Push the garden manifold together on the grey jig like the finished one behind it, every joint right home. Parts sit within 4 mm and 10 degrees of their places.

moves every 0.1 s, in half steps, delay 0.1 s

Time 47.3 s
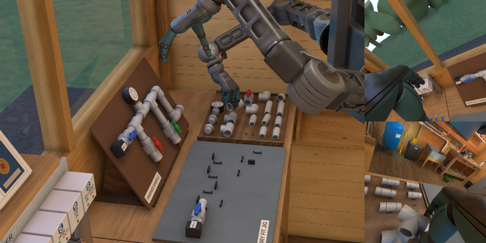C528 R532745737500600500560500420016t515525624i515569625m506543564r490541557e591668787 L497635597500600500599499512096t515512623i521394624m504394625r487393622e570635540

R475502391498566500500
R475500391500566502500e486498497
R473502391500568502500e480496493
R474500393500568502500
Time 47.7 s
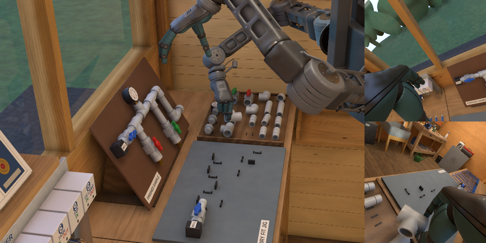C528 R528745715500600500517500401016t515525624i515569625m506544563r490542556e590668786 L497635597500600500599499512096t515512623i521394624m504394625r487393622e570635540

R476502395498566502500
R478502403498560502500
R481502411498554502500
R481500417500550502500
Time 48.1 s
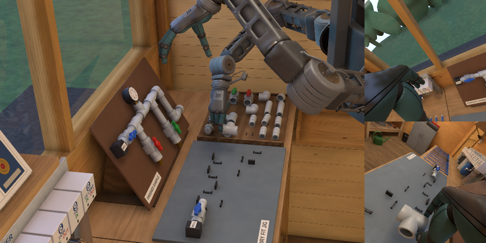C528 R523746695501600500472500404016t515525624i515569625m506544563r490542556e583668784 L497635597500600500599499512096t515512623i521394624m504394625r487393622e570635540

R481500419500550502500e450522471
R481500421498550500500e450536465
R483502413498554500500e445558453
R478500403500562502500e432566436
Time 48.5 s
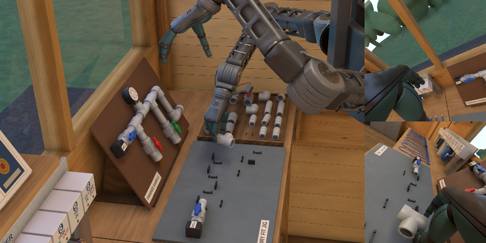C528 R519746678501600500441501419016t515525624i515569625m506544563r490542556e573673778 L497635597501600500599499512096t515512623i521394624m504394625r487393622e570635540

R476500393498566502500e421568413
R471498392498568502500
R472498394500568502500
R474500393500568502500
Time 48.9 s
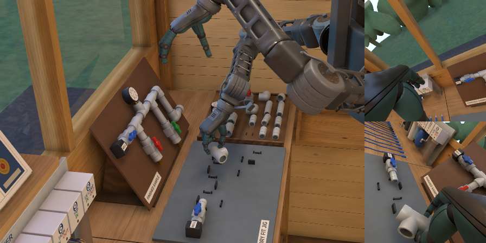C528 R514746657501600499411500454016t515525624i515569625m506544563r490542556e558686761 L497635597501600500599499512096t515512623i521394624m504394625r487393622e570635540

R476510395500568500500e441546349
R478526397500568500500e457542344
R481540417500562502500
R489554445500552502500
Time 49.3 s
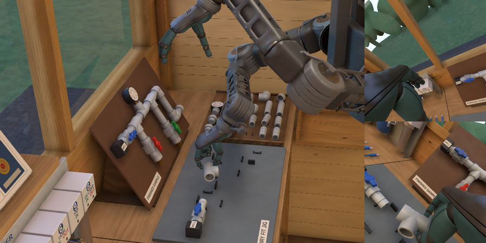C528 R510749635501600499400501501016t515525624i515569625m506544563r490542556e546696731 L497635597500600500599499512096t515512623i521394624m504394625r487393622e570635540

R494554472502534500500
R497542488500516500500
R498524496
hold
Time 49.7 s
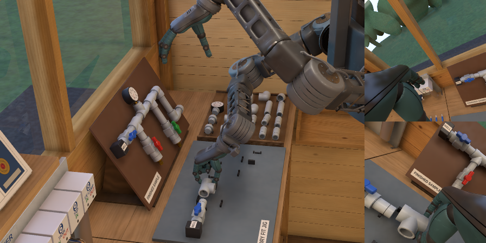C528 R508759630500600499402500522016t515525624i515569625m506544563r490542556e546703715 L497635597500600500599499512096t515512623i521394624m504394625r487393622e570635540

hold
hold
R500502500
R500508496
R502516492500498500500
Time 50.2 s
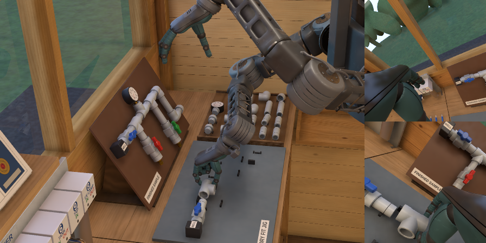C528 R508759629500600499402500521016t515525624i515569625m506544563r490542556e546704715 L497635597500600501599499512096t515512623i521394624m504394625r487393622e570635540

R502522492
R500522494
R498518496
R500512498e498498496
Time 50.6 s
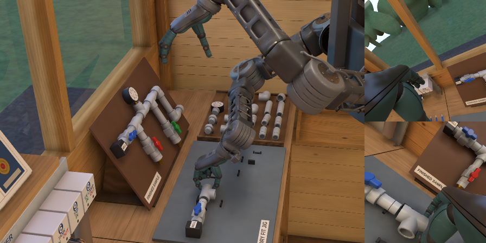C528 R508764628500600499402500520016t515525624i515569625m506544563r490542556e547705714 L497635597500600500599499512096t515512623i521394624m504394625r487393622e570635540

R500506500
hold
hold
hold
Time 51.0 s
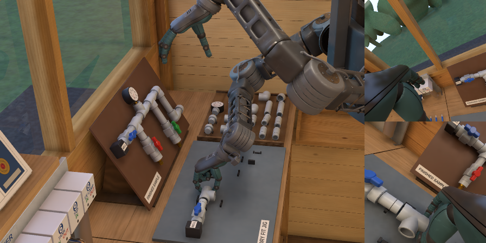C528 R508765628500600499402500521016t515525624i515569625m506544563r490542556e547705714 L497635597500600500599499512096t515512623i521394624m504394625r487393622e570635540

R498500500
R496498498
R496498494
R498500492
R497500490
R497500488
